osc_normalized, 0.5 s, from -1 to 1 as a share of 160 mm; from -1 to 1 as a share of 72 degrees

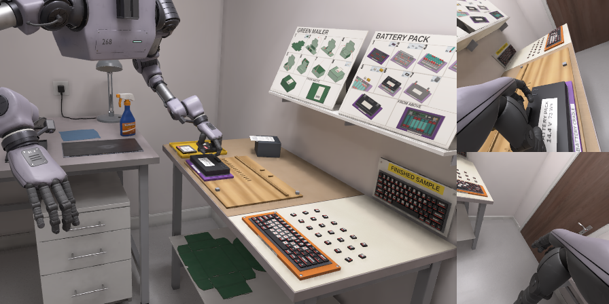R 419 -479 215, 0 0 -100, 100 0 0, 96, tips 15 -12 123, 26 105 124, 5 106 125, -16 106 122, -40 102 103. L 185 353 70, 5 -2 -100, -100 -5 -5, 30, tips 16 -15 109, 24 -78 111, 5 -43 74, -11 -40 66, -27 -37 59. Base. Camera 1080 -854 593, -53 79 -32, 82 57 6

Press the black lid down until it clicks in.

[0.000, 0.000, 0.000, 0.000, 0.000, 0.000, -1.00, 0.000, 0.000, 0.000, 0.000, 0.000, 0.000, 0.000, 0.000, 0.000, 0.000, 0.000, 0.000, 0.000, 0.000, 0.000, 0.000, 0.007, -0.098, 0.014, 0.018, -0.096, 0.36, 0.000, 0.000, 0.000, 0.000, 0.000, 0.000, 0.000, 0.000, 0.000, 0.000, 0.000, 0.000, 0.000, 0.000, 0.000, 0.000, 0.000, 0.000]
